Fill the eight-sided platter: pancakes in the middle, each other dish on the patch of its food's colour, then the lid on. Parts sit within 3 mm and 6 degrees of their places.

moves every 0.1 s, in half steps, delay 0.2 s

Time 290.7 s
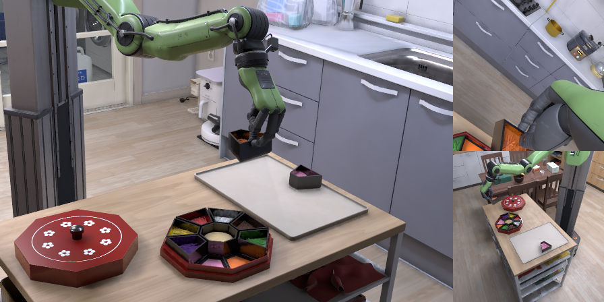C523 R522616547479598505558516420000t514539625i524553625m507554625r490543556e457582603

hold
R500502500
R500510500e500512500
R499522502e500524500
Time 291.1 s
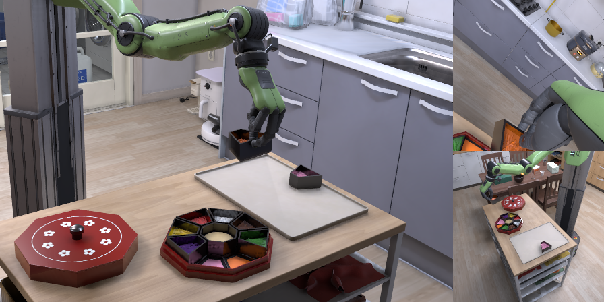C523 R522617547479598505558516420000t514539625i524553625m507554625r490543556e457582603

R499534502t502509497i498496499e500536500
R500542500e500540500
R500552500e499546502
R500550500e499544502
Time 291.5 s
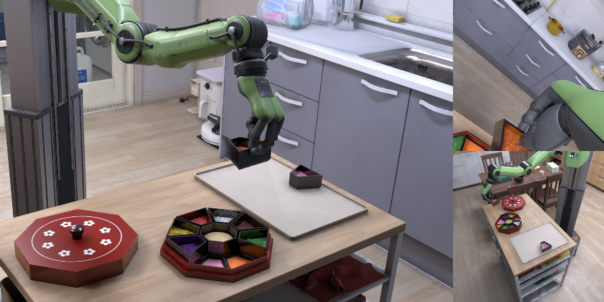C523 R522623547479598505558516420000t515539624i523554626m507554625r490543556e457589603

R499546502e500542500
R502536501e500538500
R502538501e502540501
R500540500e500542500
